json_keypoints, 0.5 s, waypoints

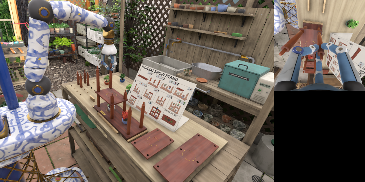R 456 -18 290, 3 -3 -100, 92 -38 4, 11, tips 0 -10 144, 13 6 145, -15 7 146. Base. Camera -54 -847 640, 60 66 -46, 77 -64 8
{"arm": {"points": [452.6, -13.6, 410.2, 441.9, -11.8, 289.7, 470.9, -23.7, 291.0], "thumb": [0.0, -9.8, 144.0], "index": [13.2, 6.5, 144.9], "middle": [-15.0, 7.1, 145.7]}, "base": [0.0, 0.0, 0.000]}

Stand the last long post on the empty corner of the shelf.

{"arm": {"points": [452.4, -13.7, 403.4, 446.9, -13.9, 283.0, 465.8, -21.6, 283.9], "thumb": [0.0, -3.3, 140.4], "index": [-9.8, 3.5, 132.9], "middle": [9.0, -0.4, 132.4]}, "base": [0.0, -0.1, 0.000]}
